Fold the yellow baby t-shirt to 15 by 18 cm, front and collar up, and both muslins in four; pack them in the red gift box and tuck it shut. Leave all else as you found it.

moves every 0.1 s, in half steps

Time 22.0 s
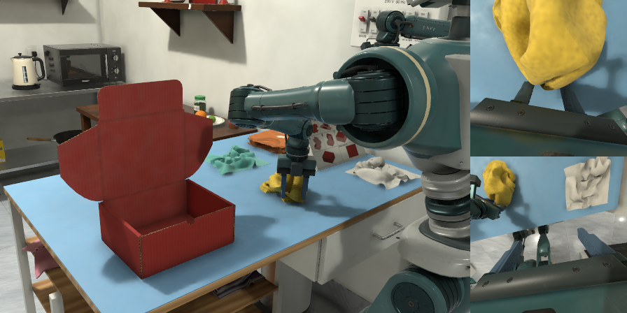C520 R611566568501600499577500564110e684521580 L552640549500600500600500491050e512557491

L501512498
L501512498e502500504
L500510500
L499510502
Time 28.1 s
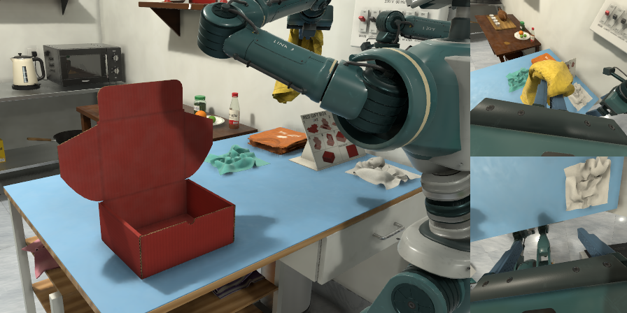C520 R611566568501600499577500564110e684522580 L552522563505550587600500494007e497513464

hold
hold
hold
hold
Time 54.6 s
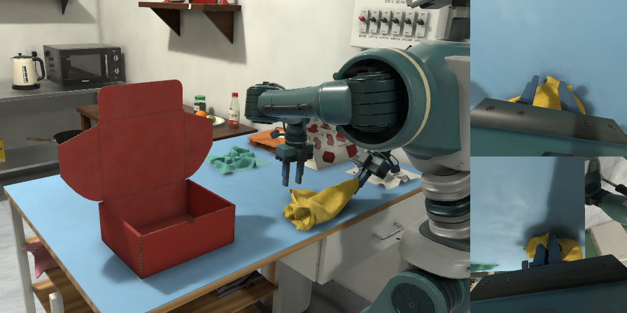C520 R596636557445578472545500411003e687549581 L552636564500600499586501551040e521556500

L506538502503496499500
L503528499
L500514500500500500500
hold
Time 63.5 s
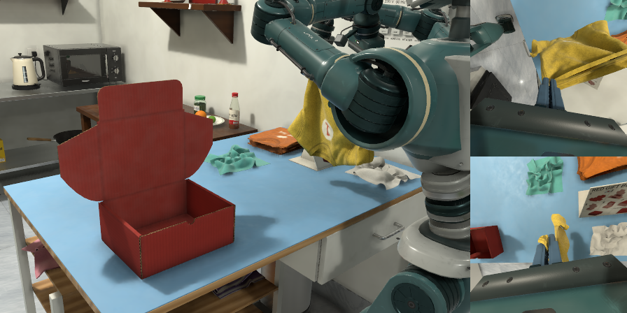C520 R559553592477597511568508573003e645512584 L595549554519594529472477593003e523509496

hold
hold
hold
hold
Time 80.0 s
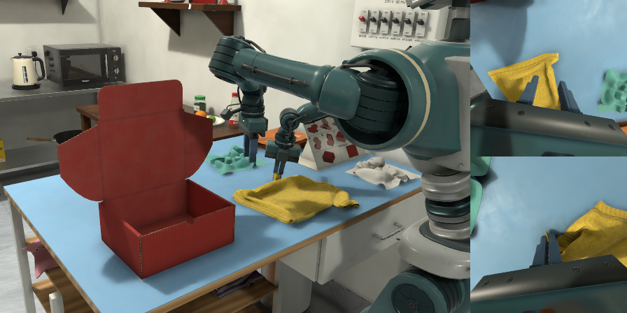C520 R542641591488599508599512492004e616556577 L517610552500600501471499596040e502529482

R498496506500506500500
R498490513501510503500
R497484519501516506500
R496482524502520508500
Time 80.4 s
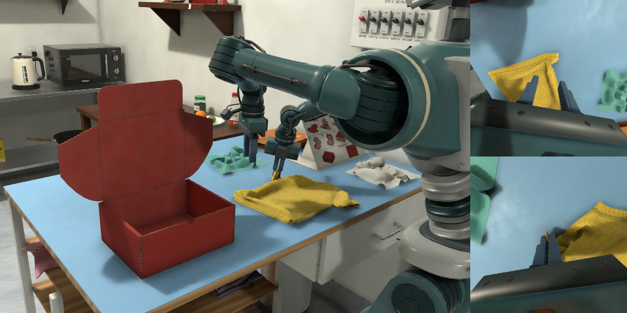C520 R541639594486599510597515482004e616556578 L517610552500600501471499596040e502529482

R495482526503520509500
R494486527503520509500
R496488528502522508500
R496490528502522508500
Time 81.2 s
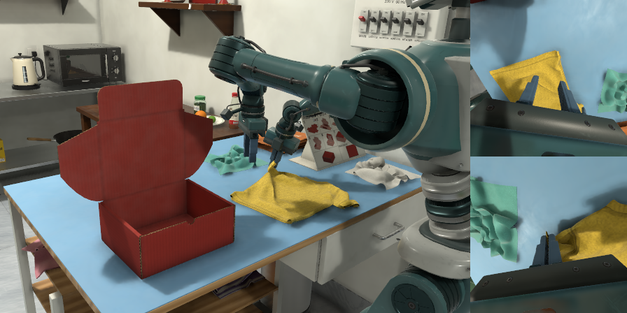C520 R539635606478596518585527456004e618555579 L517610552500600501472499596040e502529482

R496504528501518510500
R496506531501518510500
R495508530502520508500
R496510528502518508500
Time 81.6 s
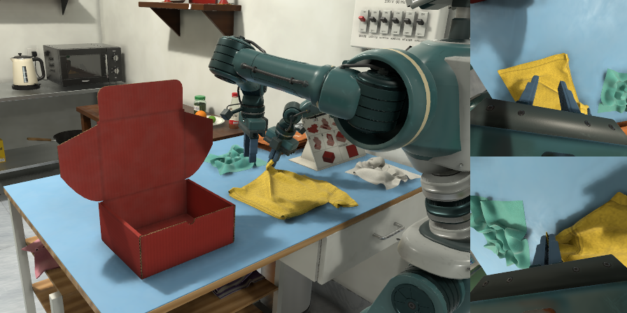C520 R538637613474594523575535443004e618557578 L517610552500600501472499596040e502529482

R496510524500514507500
R496508517501510506500
R497504508501506503500
hold
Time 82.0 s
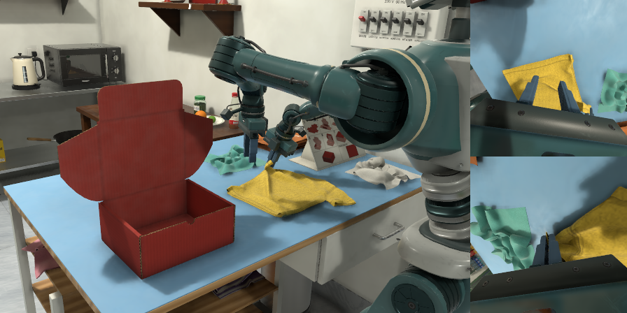C520 R537638616472593525570537438004e617559577 L517610552500600501472499596040e502529482

hold
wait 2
R502500501500500500536
hold
R500500500
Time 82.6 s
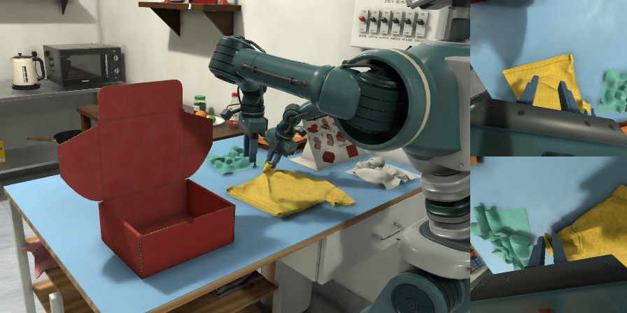C520 R538638616472593525570537438019e617559577 L517610552500600501472499596040e502529482

hold
hold
hold
hold
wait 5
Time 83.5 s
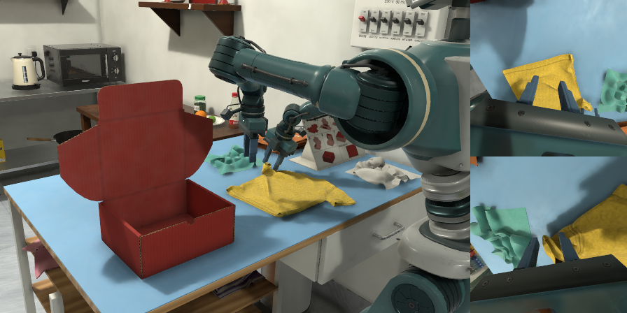C520 R537638616472593525570537438040e617559577 L517610552500600501472499596040e502529482

R502490501
R504480501499498497500
R506468502
R507462500498496496500
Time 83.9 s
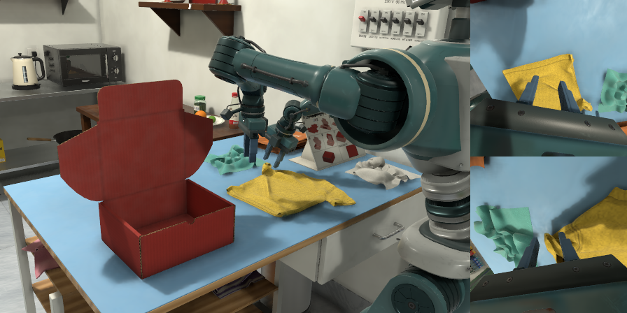C520 R538635616473593524571536439040e618556579 L517610552500600501472499596040e502529482

R511456502498496496500
R509456501498496496500
R509456501498496496500
R510460499498498496500
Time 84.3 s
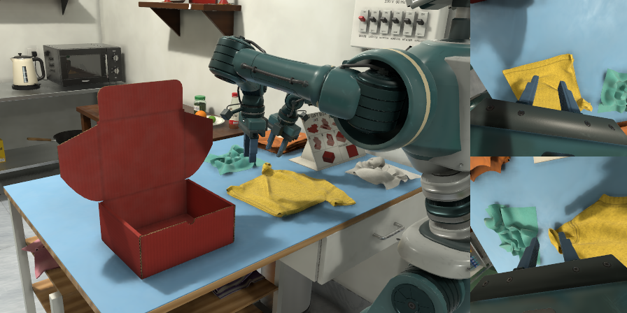C520 R540624616475594522574533441040e621550581 L517610552500600501472499596040e502529482

R509466501498498496500
R506476502
R502488501
hold
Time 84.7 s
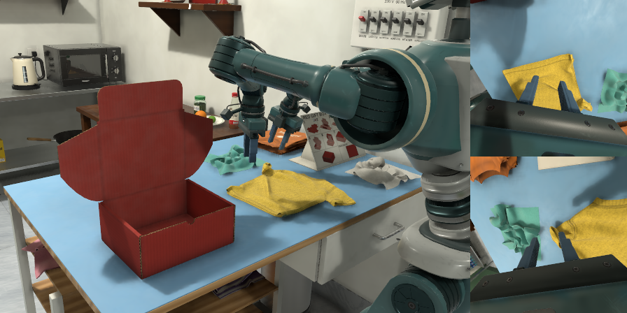C520 R542619617477595521575531441040e623547582 L517610552500600501472499596040e502529482

hold
hold
R504500498 L504500498 B501501500
R508500496 L508500496 B504502500
R513500494 L512500493 B507503500
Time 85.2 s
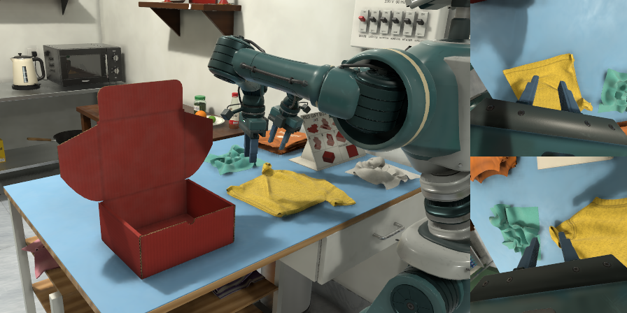C520 R542619616477595521575531441040e623547583 L517610552500600501472499596040e501529482

R516500494 L517500492 B509504500
R520500492e521486509 L520500492 B510504500
R524500489 L524500489 B512505500
R525500488 L525500488 B513506500
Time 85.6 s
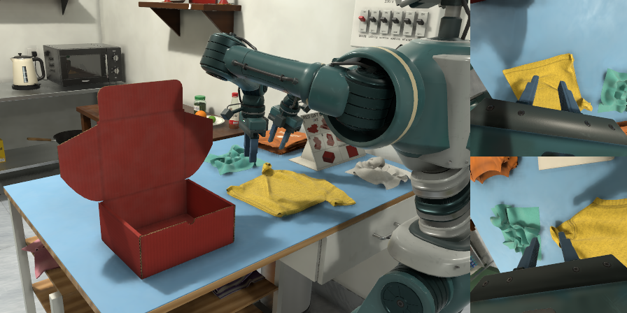C520 R542619617476595521574531441040e624544587 L518610552500600501472499596040e497528484

R524502489 L525502488 B513506500
R524500489 L522500488 B512505500
R524498489 L524500489 B511505500
R521498490 L521500490 B510505500
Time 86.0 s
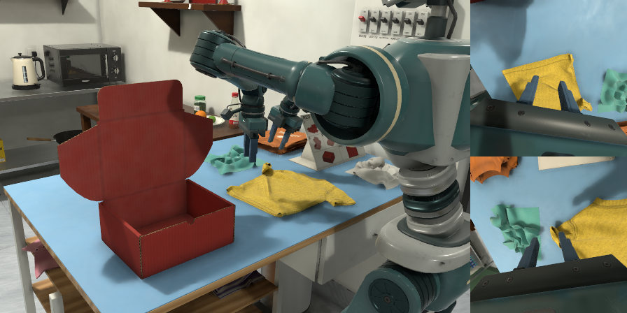C520 R542619617477595520574531441040e624543592 L517610552500600501471499596040e491527487

R516500491 L517500492 B509504500
R511502495 L512500493 B507503500
R507502497 L509500497 B504502500
R504500498
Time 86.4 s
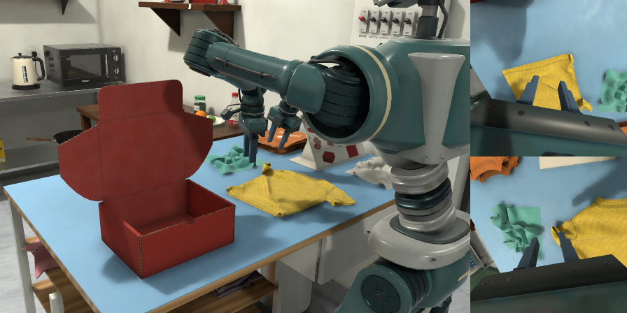C520 R541619617477595520575531441040e624543594 L517610552500600501471499596040e488526488

hold
hold
hold
hold
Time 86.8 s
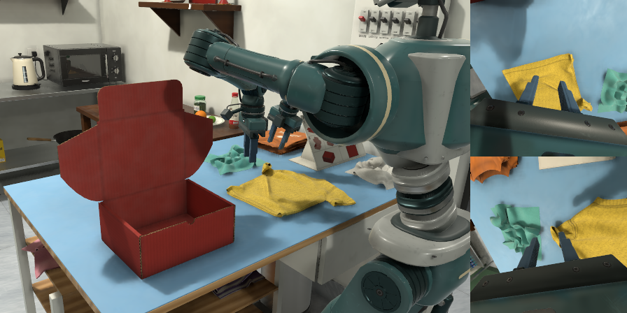C520 R542619617477595520575531441040e624542594 L517610552500600501472499596040e488526488

R498500499501496496500 L494506508500496500496
R496502499501492491500 L486514517500490500500
R493506500500486486500 L481522526500484500500
R493508500501482481500 L477528531500480500500
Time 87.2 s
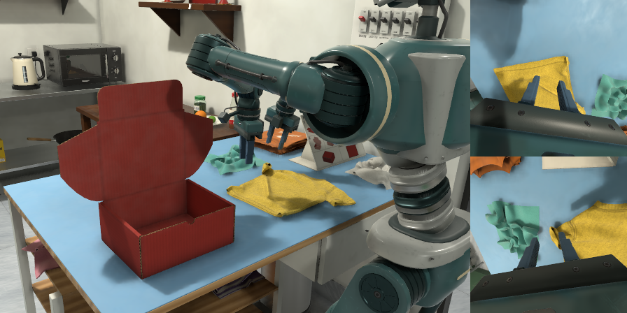C520 R541620617483597519581524447040e620543593 L514614557500600500463500593036e490529490

R493510500502482479500 L477532531500478500500
R494514501502482479500 L478534529500478500500
R496516499502482479500 L481536526500478500500
R496516499503482481500 L483538522500478500500
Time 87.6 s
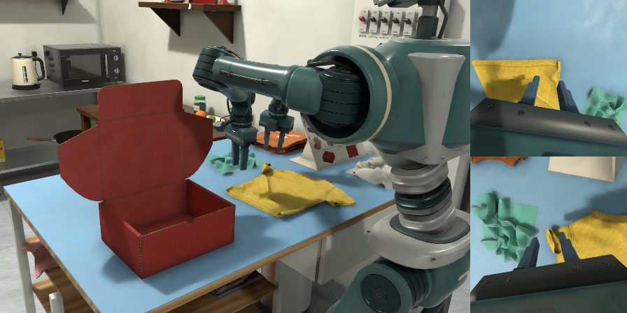C520 R539623617496598519591511460040e611544590 L509622563500600500447500585036e492536495

R496518499503482481500 L486540517502478501500
R497520498502482482500 L490540515502478501500
R497524498502486487500 L491542511500484500500e514524514
R496528499502490494500 L493544507500492500500
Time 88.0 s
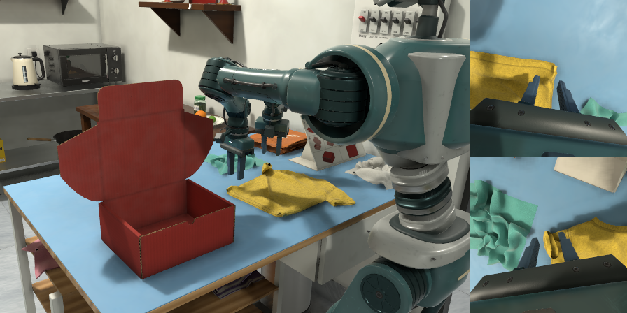C520 R538627617505598520596501471040e603547586 L507631566500600499436500577036e496542498

R494534498499492497500 L493544507500496500500
R494538498498492499500 L494546506500496500500
R496534499500494500500 L496538502502496501500
R498524499500496500500 L497528501
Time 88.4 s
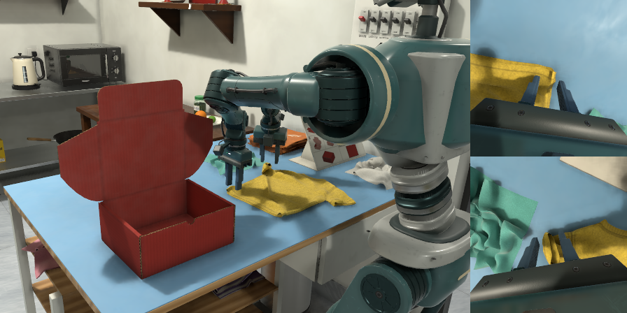C520 R537635617505598520597500476040e600552583 L506640566500600500434500575036e498549500

R498512499500498500500 L498514499500498500500
L500504500
hold
hold
R500512500 L500502500
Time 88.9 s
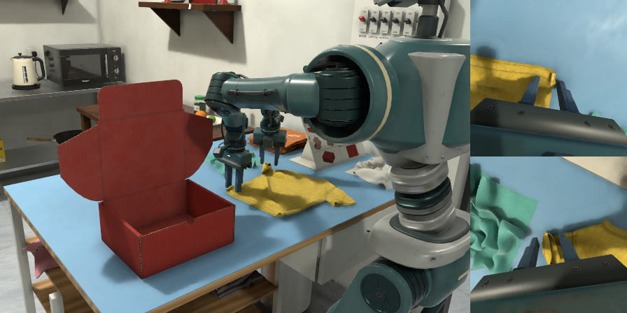C520 R537636616505598520597500477040e600553583 L506641566500600500433500575036e499551500

R502524501 L500504500
R502528501 L500506500
R500524500 L500504500
R500514500
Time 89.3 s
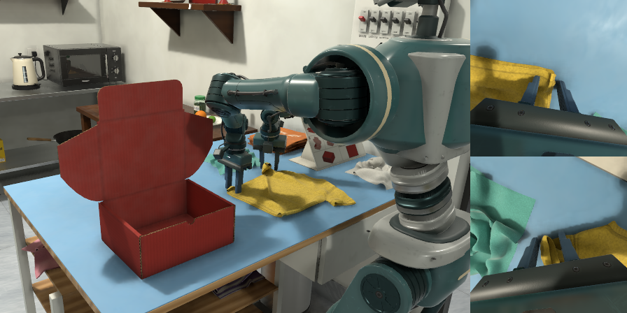C520 R537641617505598520597500477040e598557581 L506642566500600500433500575036e499551500

hold
hold
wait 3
L498502499
R500502500
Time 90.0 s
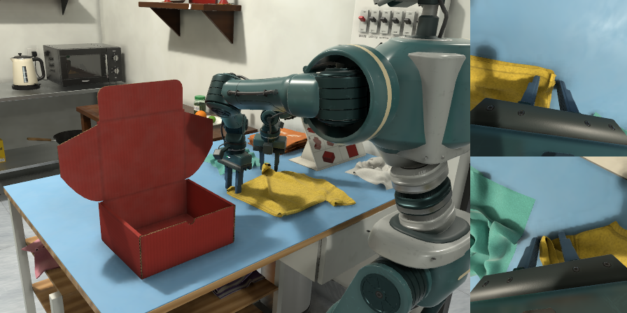C520 R537642617505598520597500477040e598557581 L506643566500600500433500575036e499551500

R500504500 L500504500
R500506500 L500506500
R502506501
L500504500
L500506500
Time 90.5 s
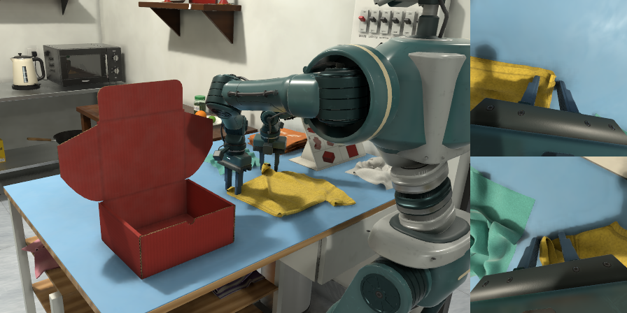C520 R537642617505598520597500477039e598558581 L506643566500600500433500574036e499552500

hold
R500506500
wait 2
R500506500500498500490 L502506501500500500464
R500506500500498500490 L505506496
R500506500500500500490 L508504491
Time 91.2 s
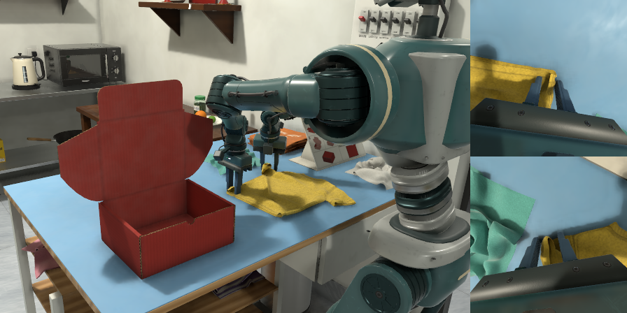C520 R537642617505598520597500477035e598558580 L506643566500600500433501574027e499552500

R500506500500500500490 L508504491
R500506500500500500490 L507506493
R500506500500500500490
R498506499500500500490 L502504497
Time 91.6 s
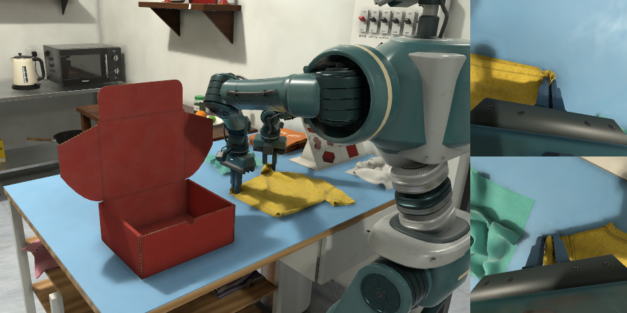C520 R538642617505598520597500477020e598558580 L508643565500600500433500574003e498551500

R498506499499500502490
R498504499499500502494 L501506498
R500506500500500500495
hold
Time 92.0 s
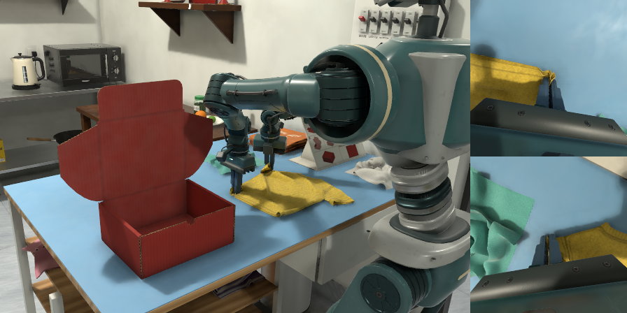C520 R537642617505598520597500477005e598558580 L508643564500600500433500574003e498551499

hold
hold
R499496497501504503490 L499502497502500501500
R501488496500508507500 L499498497504500505500
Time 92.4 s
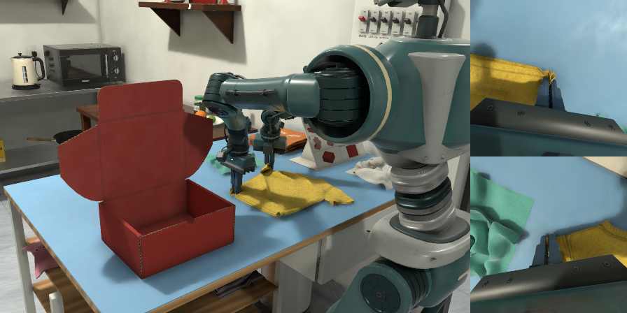C520 R537641616504598520597501475004e599557581 L508643564499600501433499574003e497551499

R503476495501512510500 L499492497506500506500
R506466492499514512500 L501484498507500507500
R507466490498516513500 L501484498508500510500
R507470490498516513500 L502488497508502510500
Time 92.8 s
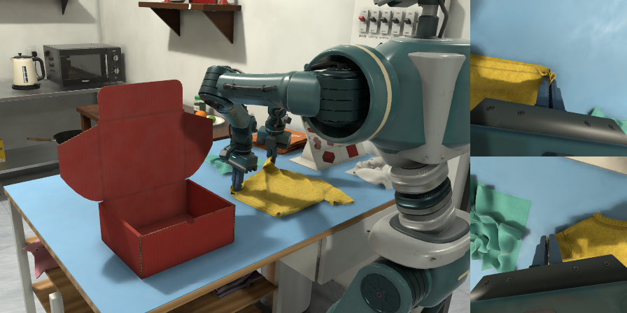C520 R539635614497598520593510464004e606552587 L509640564493600507434490574003e496547498

R509476489500516514500 L502488497509500508500
R511478488500516514500 L501490496509500508500
R513480484500516514500 L501492496508500510500
R514480486499516516500 L505494496508500510500e494492494
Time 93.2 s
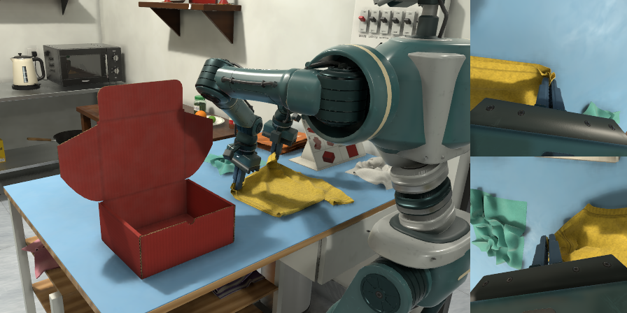C520 R541630612490597521587519455004e614547591 L509639563487598512435482574003e494543497

R519484486499516516500 L506494494509498508500e491502489
R520486484500514514500 L509496494509500508500e484524480
R519488482500514514500 L519500496509504508500e479572462
R522490481497516515500 L509500494509500508500e480612443
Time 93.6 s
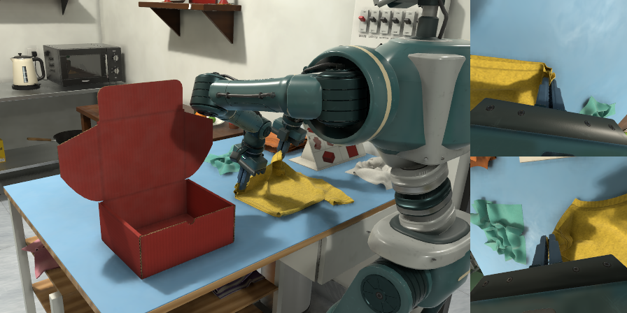C520 R546627607480595522577530444004e624545594 L512638562480596520437472573003e491550492

R522492481499516516500 L493494493509494511500e488588449
R522496481500514514500 L494498491509496511500e497554469
R522502481501514513500 L504500493509500511500e502548475
R522506481503516514500 L506502494511500509500e506554473
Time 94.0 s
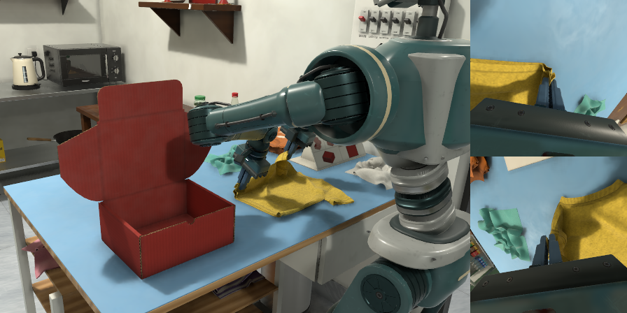C520 R550626603473593525568537436004e633545595 L512637560473593525438463569003e489565483

R523508479503516514500 L504502493511498509500e510554473
R525510481503516514500 L506502492509498511500e511548476
R524512482503516514500 L507502493509498511500e513544477
R523514479503516514500 L504502493511498509500e514542478
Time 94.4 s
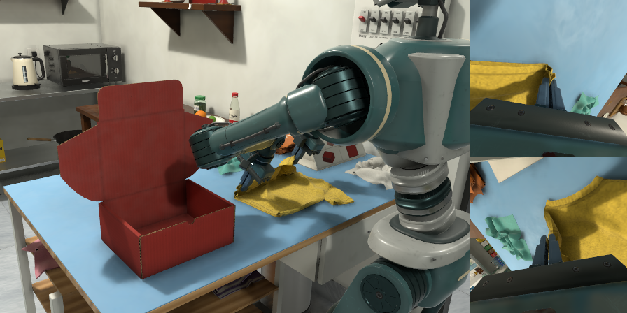C520 R556629598466588531553546429004e640548595 L513637559465588533440452564003e492576478

R520514480503516514500 L504504493509500508500e513536480
R520516480501514513500 L504504493509500508500e512532482
R520518480501512513500 L504504493509498508500e514530483
R521522483501512513500 L504506493507498507500e515528484
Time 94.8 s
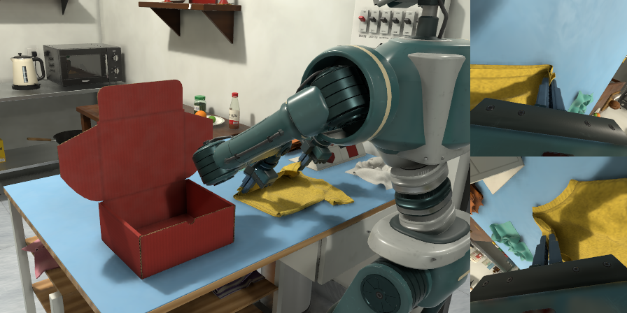C520 R561632594460584536541552425004e646553594 L514638557460583538442445560003e495584473

R520524484499512512500 L503506495507500507500e514526486
R520526484499512512500 L503508495507500507500e514526486
R514522486501510510500 L502506497507498507500e513522487
R509516489500508507500 L502504497
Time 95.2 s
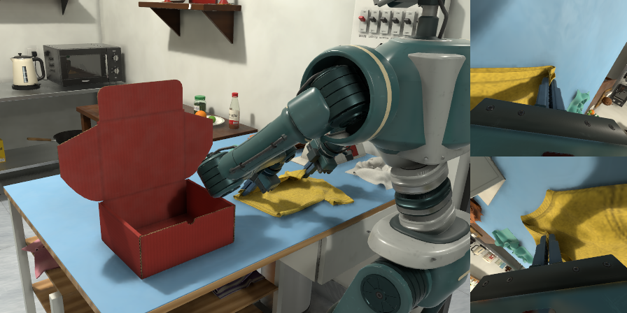C520 R565637590457581540530554422004e650559592 L514639556456579542445439557003e498589470

R505510496501504503500 L501502498e506510494
R503504499 L500502500502500501500
hold
L500500500
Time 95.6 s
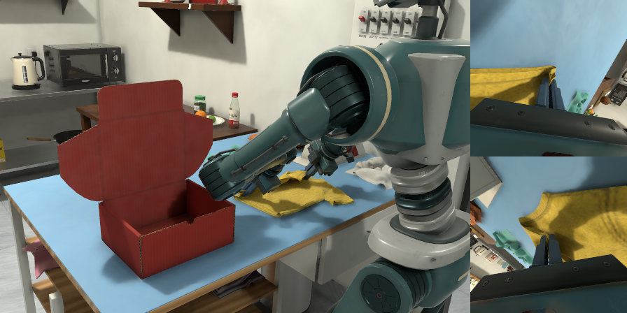C520 R565638590457581540529555421004e651560592 L515639556455579543445438557003e499591469

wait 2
R496500502
R491500506
R486500510
R485500512501498498500
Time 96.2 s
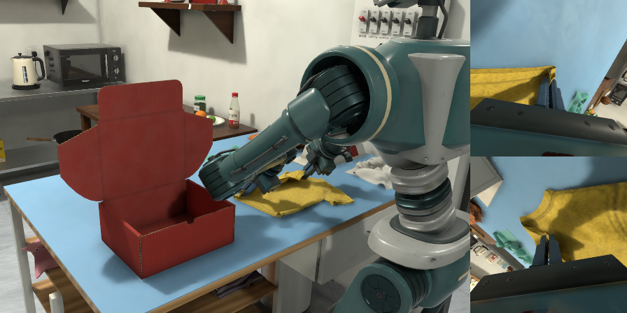C520 R564638591457581540529555421004e649560592 L514639556455579543445438557003e499591469

R482500512
R482500512500498500500
R482500512500498500500
R484500513
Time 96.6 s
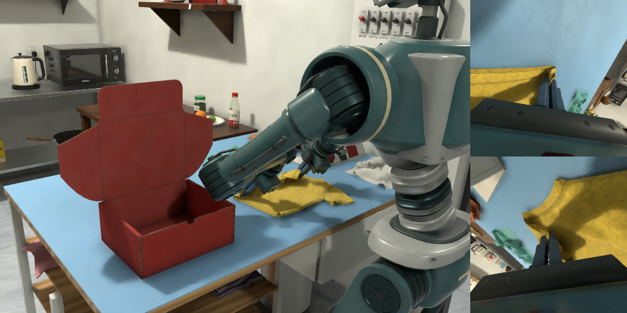C520 R560638594457581540531555422004e646560592 L514639556455579542445438557003e499591469

R486500510501498498500
R491500506
R496500502
R499500502
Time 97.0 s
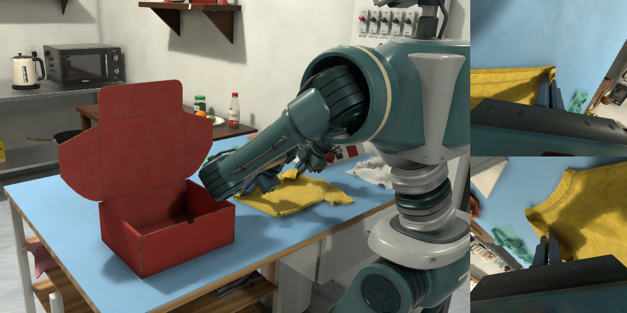C520 R558638596457581540532555423004e644560593 L514639556455579542445438557003e499591469

hold
hold
R500498500500500500514 L500496500500500500515
R500496500 L500494500e505506496
R500496500 Le506508494
